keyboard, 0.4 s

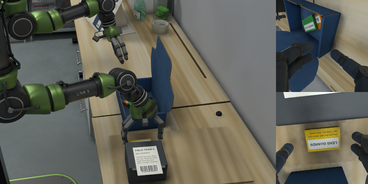R 45 863 909, 1 99 -10, -99 0 -14, 103, tips 0 -61 145, 12 59 146, -12 59 147. L -38 789 1291, 40 68 -61, -15 71 69, 30, tips 0 24 145, 12 -23 147, -12 -23 146. Base. Camera 922, 2 60 80, 100 -3 0

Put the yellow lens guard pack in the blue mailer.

R> f16 w3 x9 thumb 0 5 0 index 0 -6 0 middle 0 -5 1
